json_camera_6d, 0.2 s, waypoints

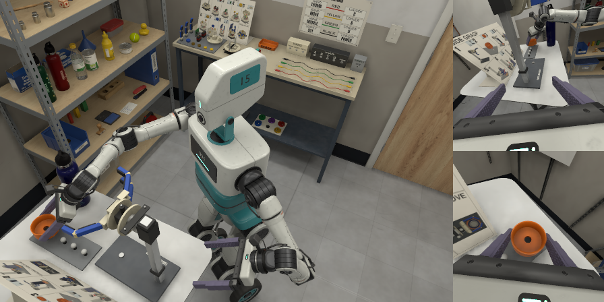R -646 267 1202, -69 65 32, -35 -68 64, 87. L -70 347 1045, -91 17 38, 20 -63 75, 128. Base. Camera 1134, 4 -69 -72
{"right": {"position": [-0.646, 0.267, 1.202], "rotation": [-0.634, -0.333, -0.698, -0.347, -0.684, 0.642], "gripper": 0.087}, "left": {"position": [-0.070, 0.347, 1.045], "rotation": [-0.368, -0.755, -0.543, 0.197, -0.634, 0.748], "gripper": 0.128}, "base": [0.000, 0.000, 0.000]}

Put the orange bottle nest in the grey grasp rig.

{"right": {"position": [-0.639, 0.261, 1.190], "rotation": [-0.626, -0.319, -0.711, -0.375, -0.676, 0.634], "gripper": 0.077}, "left": {"position": [-0.070, 0.347, 1.045], "rotation": [-0.368, -0.755, -0.543, 0.197, -0.634, 0.748], "gripper": 0.128}, "base": [0.000, 0.000, 0.000]}
